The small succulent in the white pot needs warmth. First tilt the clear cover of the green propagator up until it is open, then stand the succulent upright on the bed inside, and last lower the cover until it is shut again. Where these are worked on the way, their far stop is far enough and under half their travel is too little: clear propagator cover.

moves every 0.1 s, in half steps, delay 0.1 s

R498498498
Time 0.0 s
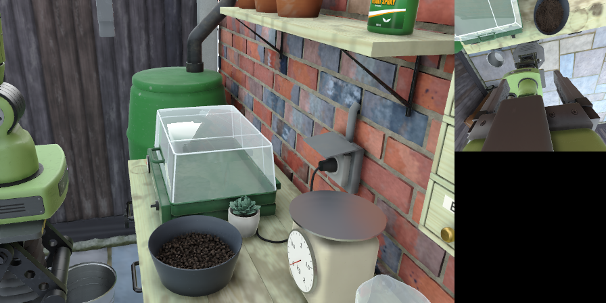C522 R437525471500600500526500404094e375485468

R500504502500496498500
R500514508501492496491
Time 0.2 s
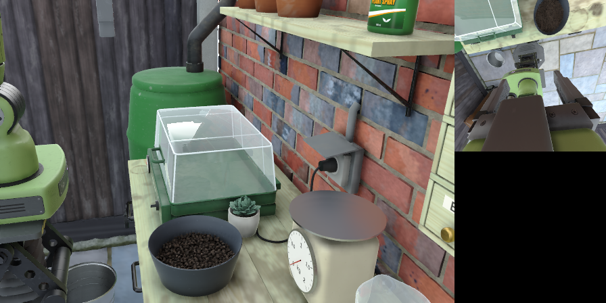C522 R437525471500600500526500404094e375485468

R500530520501484494500
R498548534502476490483
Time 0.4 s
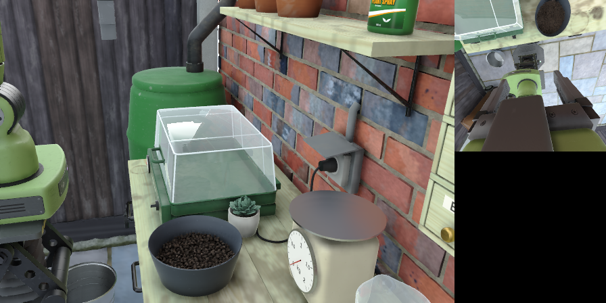C522 R437528472502600500530500405094e374485468

R499562543503468488500
R498568547501466486492
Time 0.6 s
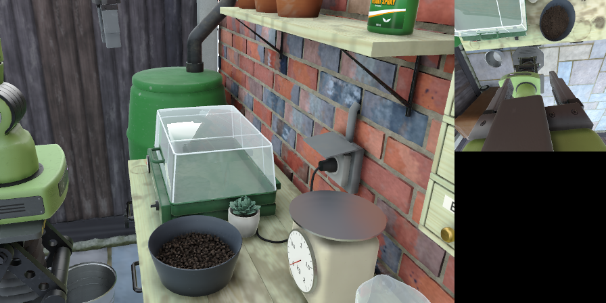C522 R437532475504600501536499407077e372485468

R500568547502466484500
R500568547500466484493
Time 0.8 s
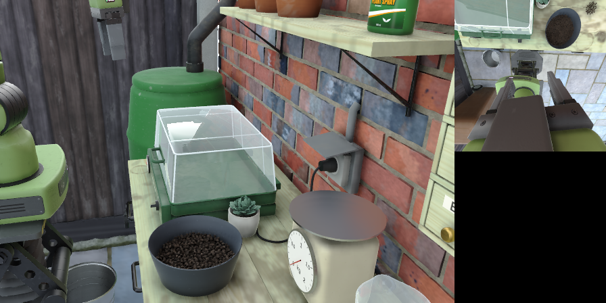C522 R437541481510600502550497413069e369485470

R500566547499464485500
R500566547497464485492
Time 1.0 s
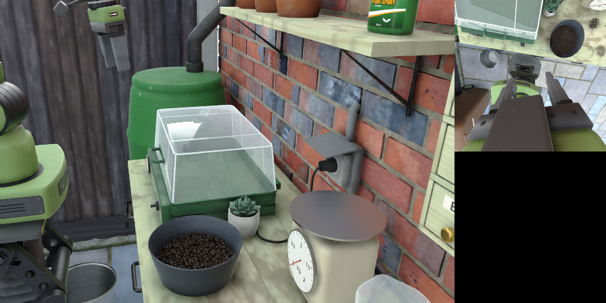C522 R437548486515599503560494420062e366485471

R502568548498466483500
R500568547498466483493
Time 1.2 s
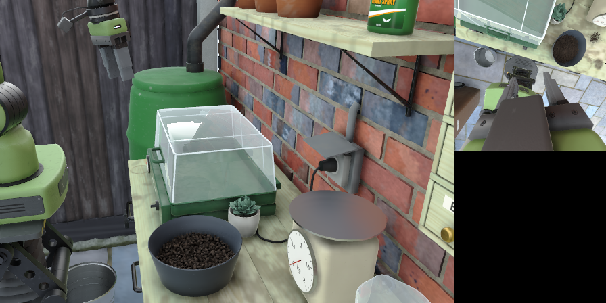C522 R437555491519598505569490428054e365485471

R500568547497466485500
R500566547495466485492
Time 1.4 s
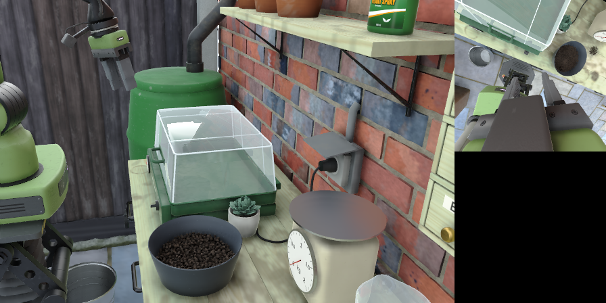C522 R438560495523597506575486435047e365485472

R502566548494466482500
R502566548494466482493
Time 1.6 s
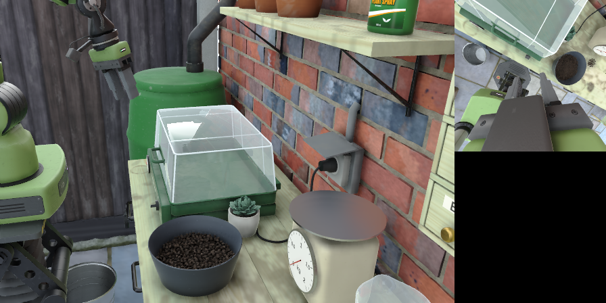C522 R438568500527596507581481445039e367485472

R500568547494466482500
R500568547491468484495
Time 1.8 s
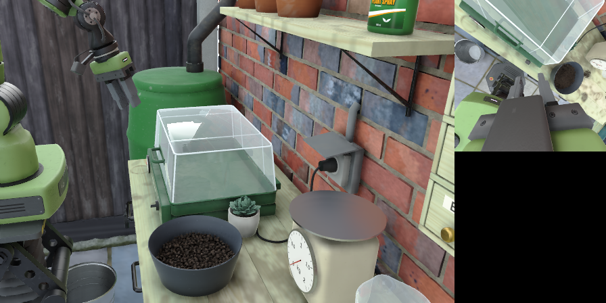C522 R438576506533594509587473458032e370485473

R502566548491468484500
R502566548490468481500
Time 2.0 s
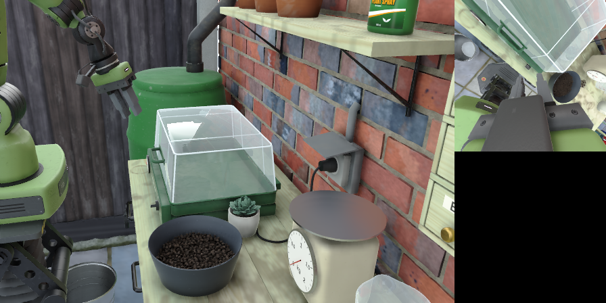C522 R438584511538592510589467469027e377485474

R502568548490468481500
R500568547490470481500
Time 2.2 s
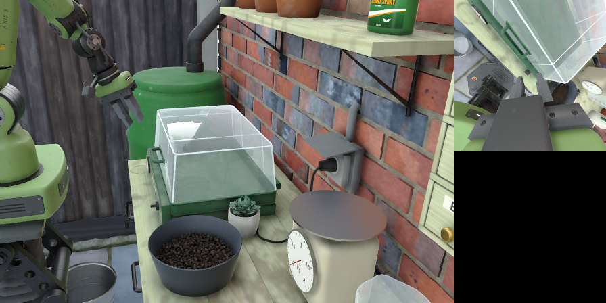C522 R438591516542590511590460481027e385487478

R500566547487470483500
R500566547488470481500
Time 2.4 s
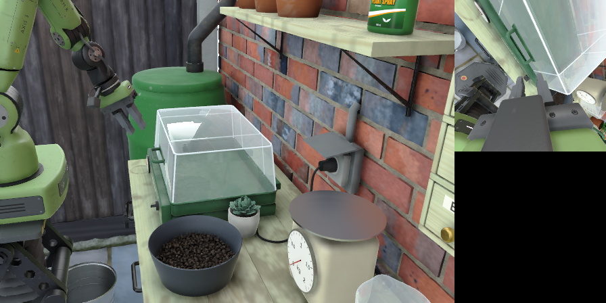C522 R438598521546588513589454492027e395490484

R500566547486470480500
R498564545486472480500
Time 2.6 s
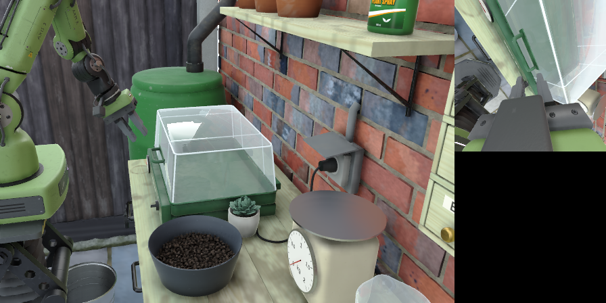C522 R438605526551585514586448504027e403495493

R500552537489478485500
R499536524492484490500
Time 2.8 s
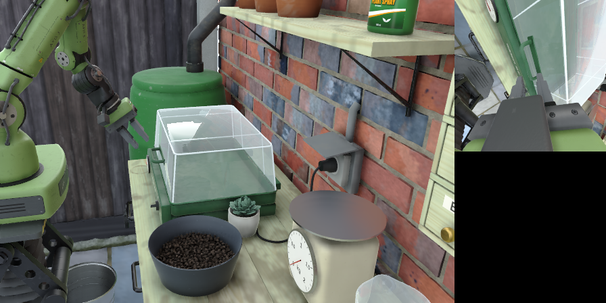C522 R438610530554583514582445513027e408503504

R500518510495492493500
hold
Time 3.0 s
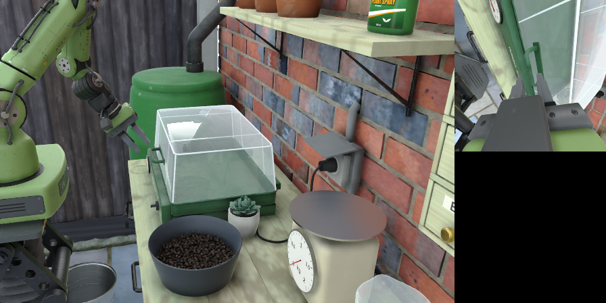C522 R438615534556581515579442521027e409508510

R498498498500500498500
R498498498
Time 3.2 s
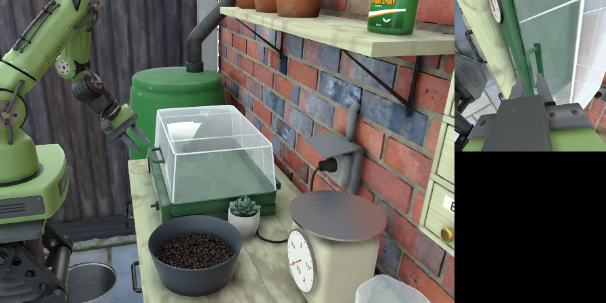C522 R438615534557581515578441521027e409509512

hold
R502502498
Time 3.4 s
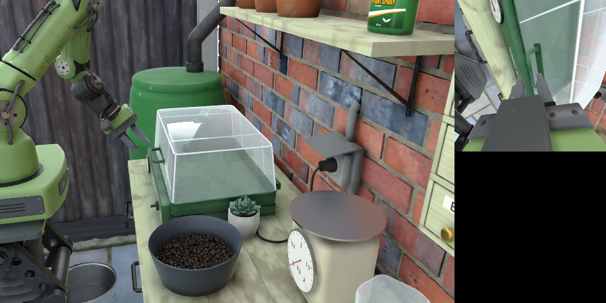C522 R438615534557581515578441521027e409509512

R507508497
R513518499
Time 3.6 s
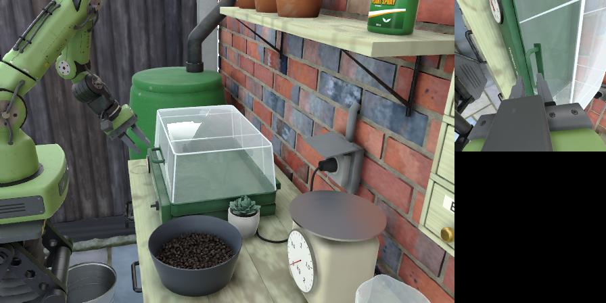C522 R439616534557581515578441521027e409510513

R518524500
R520528502
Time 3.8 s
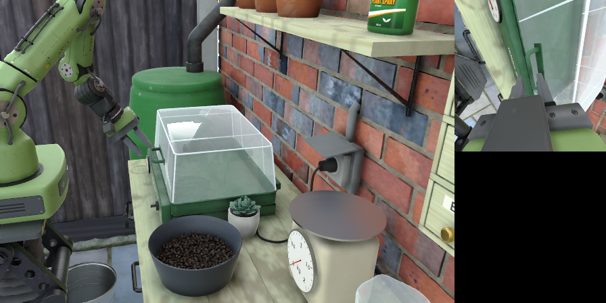C522 R440617534557581515578441521027e411511513

R520526502500500500473
R516522502
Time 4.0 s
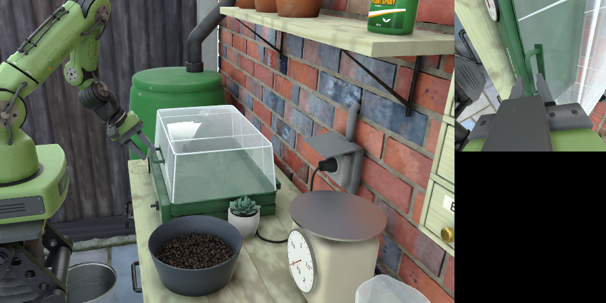C522 R443621535557581515578441521027e414514514

R512516501
R506510499
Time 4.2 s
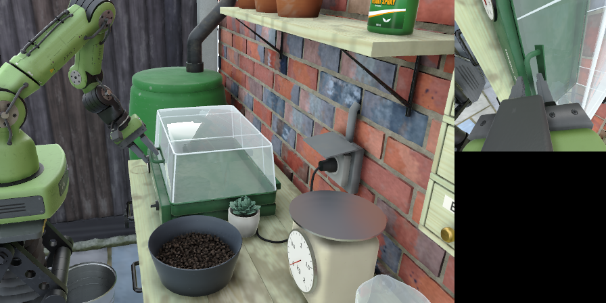C522 R444623535557581515578441521027e416517515

hold
hold
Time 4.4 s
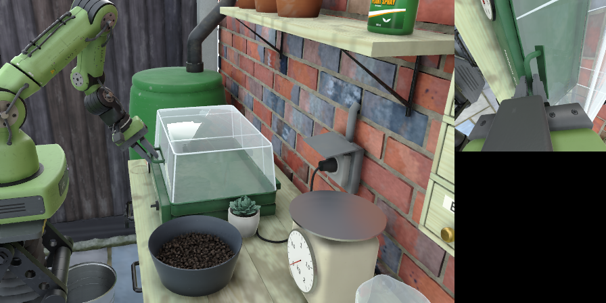C522 R446624535557580515577441521010e417519515

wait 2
R497488497502500500500
R500470498502500498500
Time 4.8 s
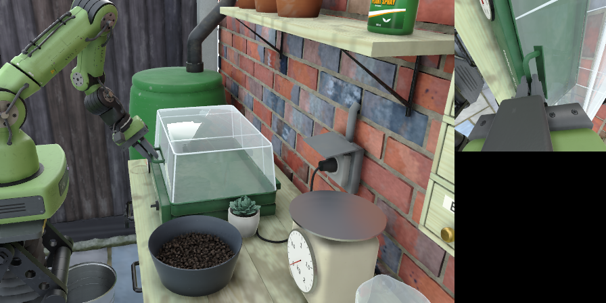C522 R445624535557580515577441522009e417518515

R510438500503500495500e483456466
R520410502505500489500e474444453
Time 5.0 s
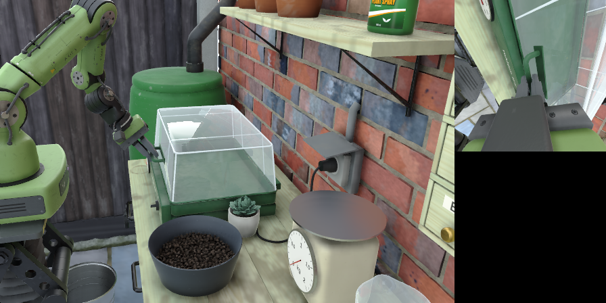C522 R446624535557581515578441522009e417516514

R531394507505502485500
R539392509505502485500
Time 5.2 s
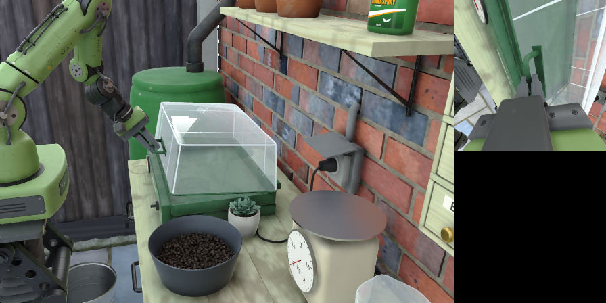C522 R448614536559579517576438522009e414510509

R549392511506502483500
R557396513506502483500
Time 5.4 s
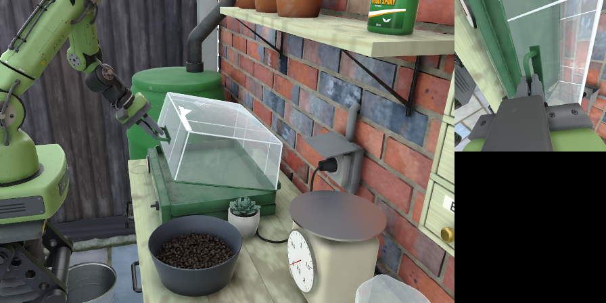C522 R451604537563576518573435521009e410504502

R564398514506502483500
R572404516503502484500
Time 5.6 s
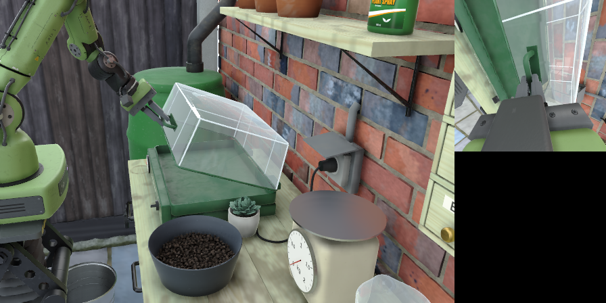C522 R456593538567572519569431519010e407499497

R578410519503502484500
R582416520506500483500
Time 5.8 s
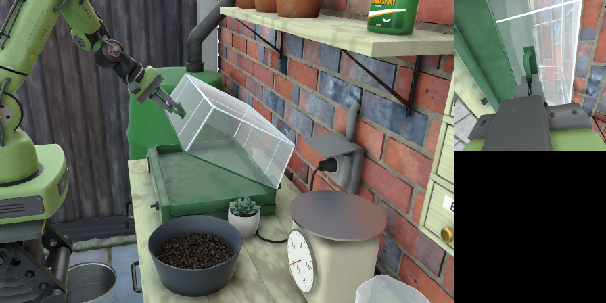C522 R463583540570568519566427518010e404497493

R587422522506498483500
R591428522506500483500
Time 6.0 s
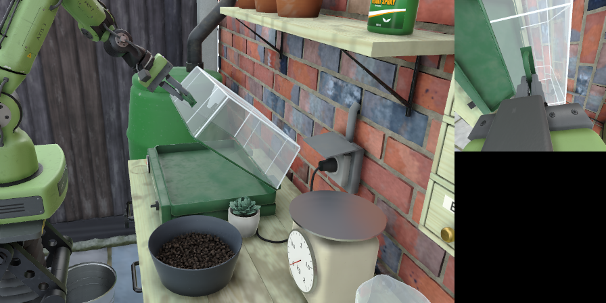C522 R469577542573566519564425517009e404496492

R593436523503500484500
R597444524503500484500
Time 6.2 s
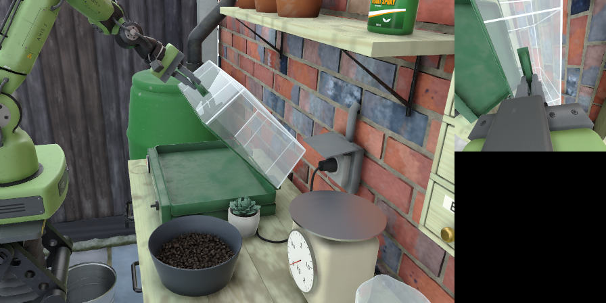C522 R481568545577561521558420516010e406497491

R599450524504500482500
R601458525504498482500
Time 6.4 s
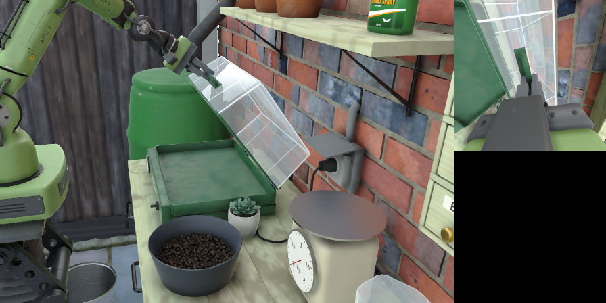C522 R491562548580557521555418515010e410499493

R605464527504498482500
R605472527503498484500
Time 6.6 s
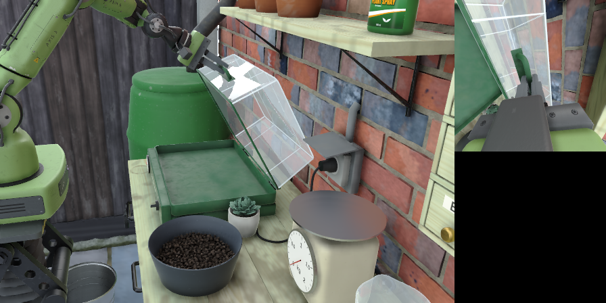C522 R501558550582552522550415513010e414503495

R599480526503498484500
R591486524503498484500
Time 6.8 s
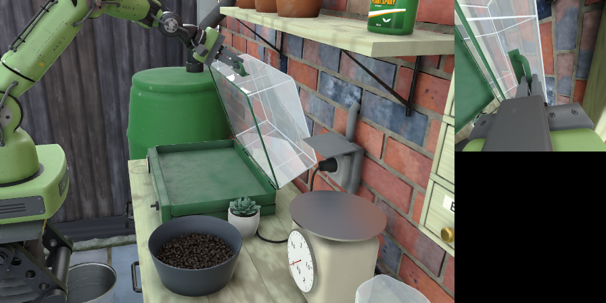C522 R512555553585548522547412512010e419508499

R570492518503498486500
R546496512
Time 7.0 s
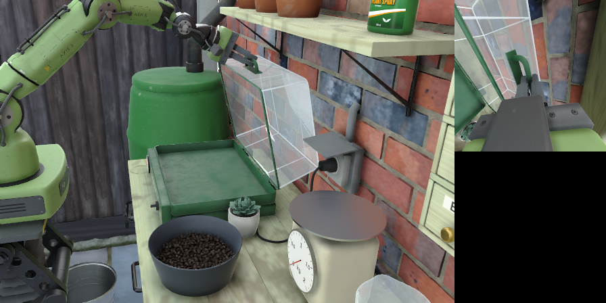C522 R522554556587544523543410511010e424515502

R529498507499498494500
R520498504499498494516
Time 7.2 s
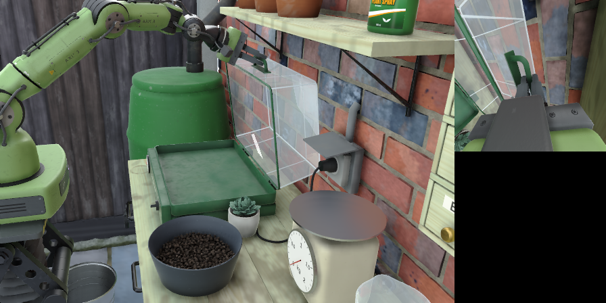C522 R527553557588541523540409510009e427520505

R512498503
R504498501
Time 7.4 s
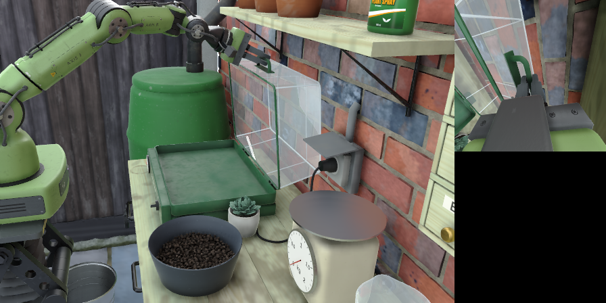C522 R530553558588540523539409510009e428522507

R500498498500498500500
hold
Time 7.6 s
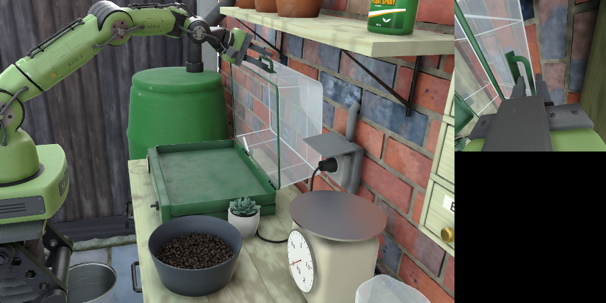C522 R531554559589539524538408510025e428523507

hold
R497498497
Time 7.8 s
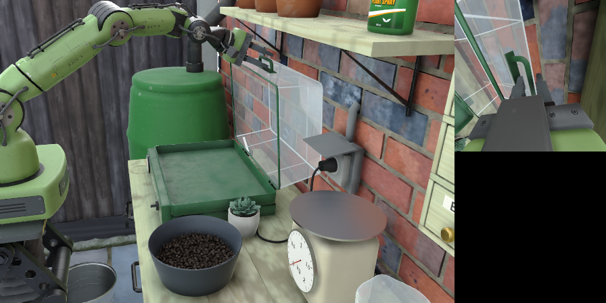C522 R531554559589539524538408510025e428523507

hold
hold
hold
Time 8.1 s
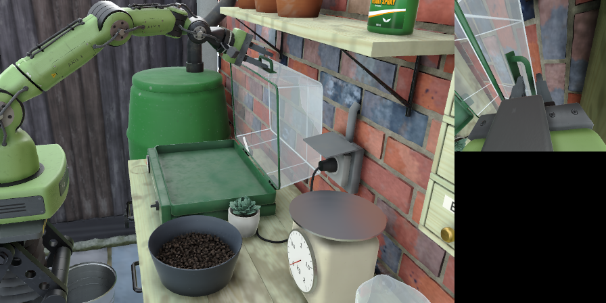C522 R531554559589539524538408511025e428523507

hold
R497494493
R495494493
hold
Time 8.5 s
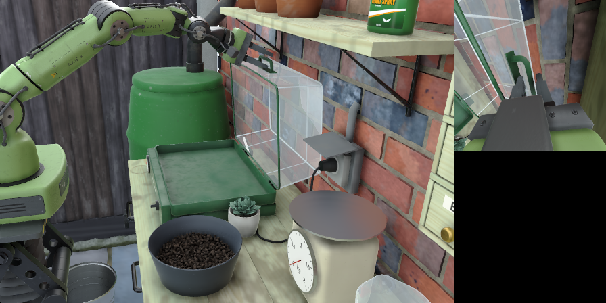C522 R531553558589539524538408511025e428523507

hold
hold
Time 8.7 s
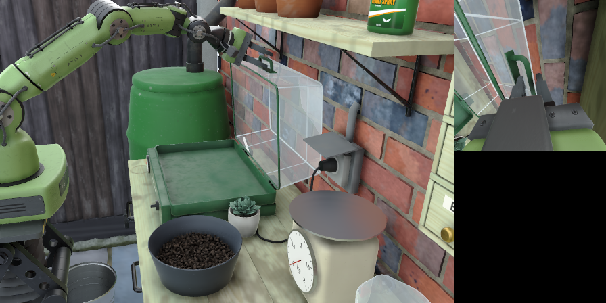C522 R531553558589539524538408510025e428523506

R485492493e500490490
R470484489
R443472481
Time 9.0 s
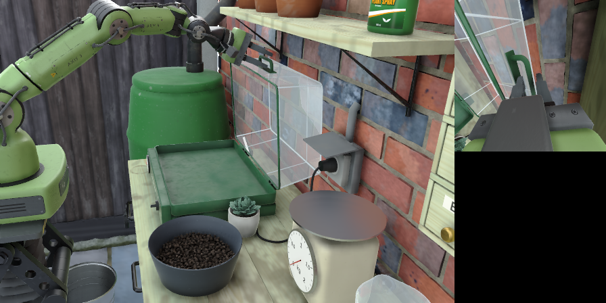C522 R531553558589539524538408510025e428522505

R422468472500500502505
R413478450498500508500
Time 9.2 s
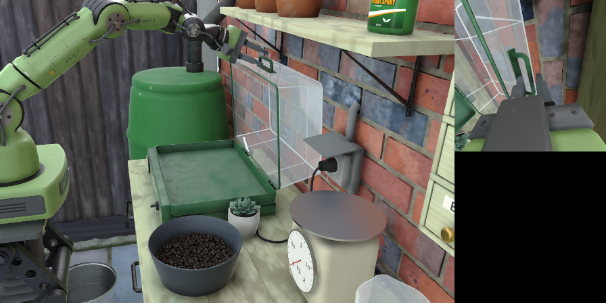C522 R525551557589539524538408510025e426516502

R420500429494498517515
R444532410492498527500
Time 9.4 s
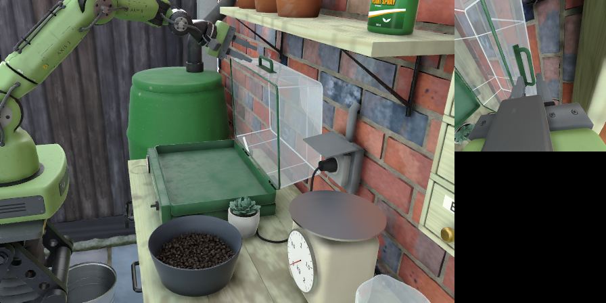C522 R517548553588541524539409511025e420508497

R473558402490498535532
R490574399489498539500
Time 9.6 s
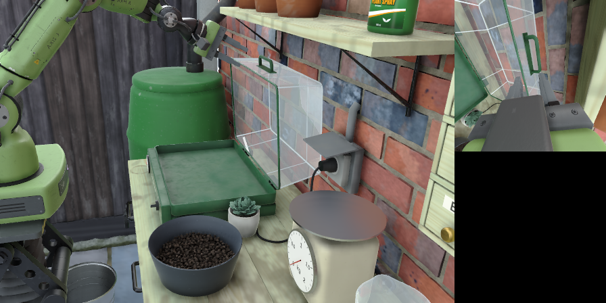C522 R510551544584548524546412514041e416502490

R496576399487496538515
R494574400487496538500
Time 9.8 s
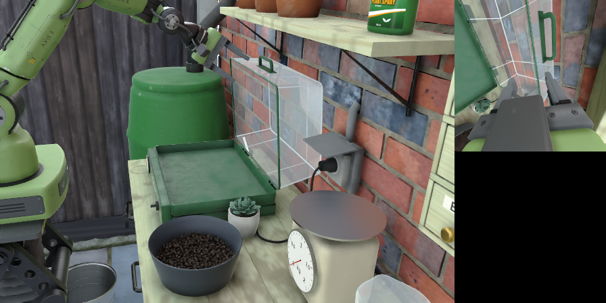C522 R509558534577560522557420517060e417501485

R492572400487496538510
R492572400490496537500e532520456
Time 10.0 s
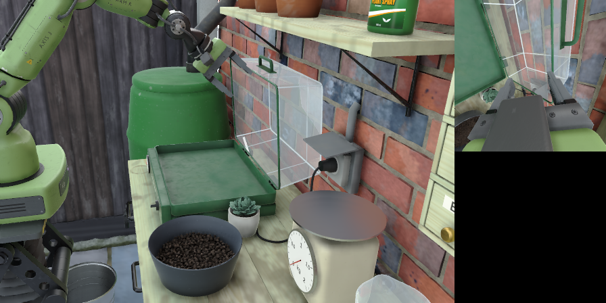C522 R509564527571568521564426521070e418501480

R494572398490498537510e538526457
R494572400488498536500
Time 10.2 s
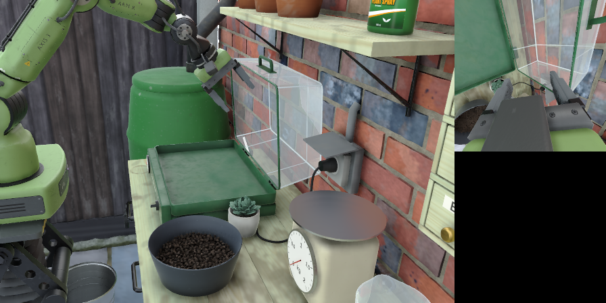C522 R508574515558579518575439526080e421503476

R493574402488496536504
R496580409487496538500
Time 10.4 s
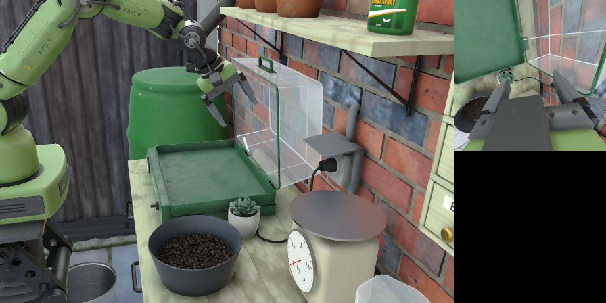C522 R508581505547587515582450528090e425506472

R498586416487498538500
R503594431487498538500
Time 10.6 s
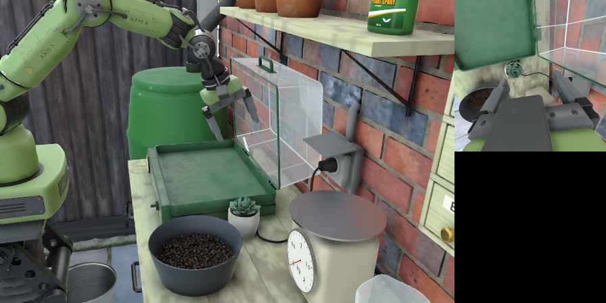C522 R508590495535593511587463532094e430510470

R508602446488498536500
R513600468489498532500
